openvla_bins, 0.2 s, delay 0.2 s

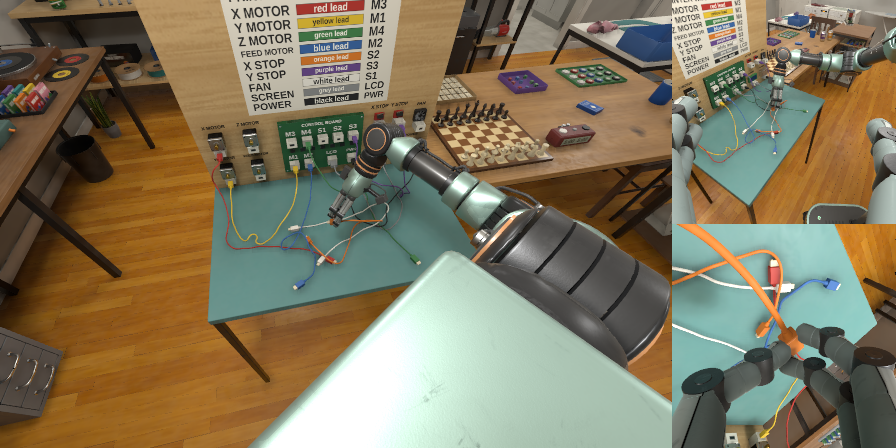R 3 -20 776, -43 71 56, -40 40 -82, 0, tips 0 -3 141, 12 17 148, -12 2 142. L -351 30 221, 70 -33 63, 68 57 -46, 126, tips 0 75 145, 12 -74 147, -12 -74 147. Base. Camera 746, 0 -62 -78

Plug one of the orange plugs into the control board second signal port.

138 96 142 132 158 158 0 128 128 128 128 128 128 128 128 128 128 128 128 128 128 128 255 128 128 128 128 128 128 128 128 128 128 128 128
